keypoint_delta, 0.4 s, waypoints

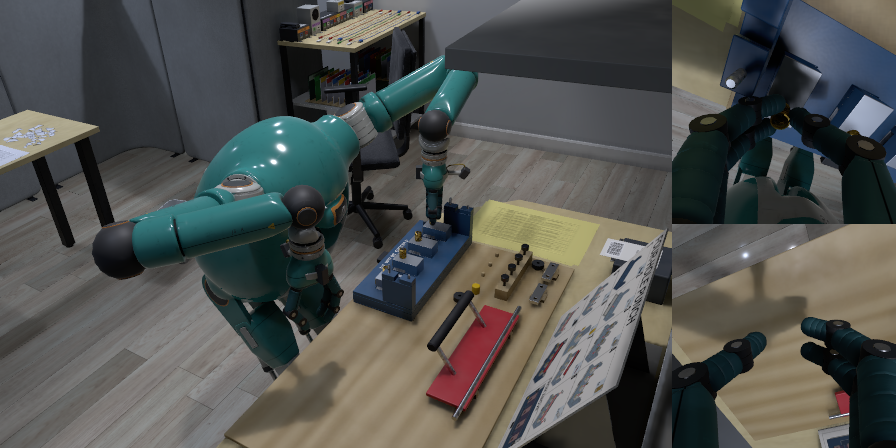R -91 709 845, -1 100 0, 77 1 63, 28, tips 0 -23 145, 12 22 146, -12 21 146. L 185 753 1260, 0 100 0, -19 0 -98, 5, tips 0 12 145, 12 -7 146, -12 -13 147. Base. Camera 852, -4 52 86, 100 7 0

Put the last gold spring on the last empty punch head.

R500500501497499497504499502t500500500i500500500m500500500 L500505500501500505499500495t500493497i500503499m500510496 B499500500
